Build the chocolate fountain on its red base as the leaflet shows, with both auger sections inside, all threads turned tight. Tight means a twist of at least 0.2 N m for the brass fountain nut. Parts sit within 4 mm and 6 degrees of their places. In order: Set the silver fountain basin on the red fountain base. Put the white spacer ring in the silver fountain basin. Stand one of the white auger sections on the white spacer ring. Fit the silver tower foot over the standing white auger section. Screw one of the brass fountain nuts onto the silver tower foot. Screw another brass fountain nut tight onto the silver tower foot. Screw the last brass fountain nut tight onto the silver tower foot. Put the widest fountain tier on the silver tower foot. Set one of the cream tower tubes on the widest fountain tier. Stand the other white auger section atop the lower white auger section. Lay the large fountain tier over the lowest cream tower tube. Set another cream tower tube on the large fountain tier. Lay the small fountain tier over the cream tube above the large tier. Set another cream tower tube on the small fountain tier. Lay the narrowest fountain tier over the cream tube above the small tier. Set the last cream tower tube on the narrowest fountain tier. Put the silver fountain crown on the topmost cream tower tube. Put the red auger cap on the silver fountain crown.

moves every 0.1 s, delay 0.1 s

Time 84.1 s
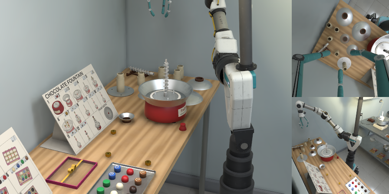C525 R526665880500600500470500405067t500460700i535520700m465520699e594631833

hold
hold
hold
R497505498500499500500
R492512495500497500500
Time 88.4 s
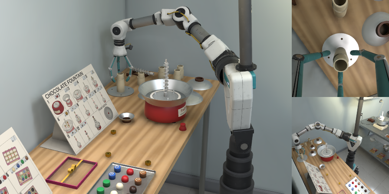C525 R469753856500600500520500402067t500460700i535520700m465520699e555659837

hold
hold
hold
hold
R502498500
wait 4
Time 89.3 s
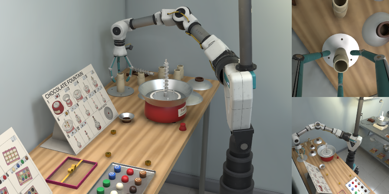C525 R469753856500600500520500402067t500460700i535520700m465520699e556659837

Rt500506500i495497500m504497500
Rt500512500i490494500m509494500
Rt500512500i489494500m510494501
Rt500506500i490495500m510494500
Rt500506500i495497500m504498500
Rt500503499i496498499m504498499
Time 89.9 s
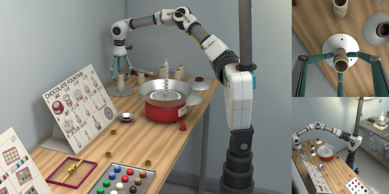C525 R469753856500600500520500402043t500473700i524513700m475514700e556659837

Rt500511497i486492495m514492496
Rt500517494i476487491m524487491
Rt500520493i473485489m528484489
Rt500520493i472484489m529484489
Rt500521493i470483488m530483488
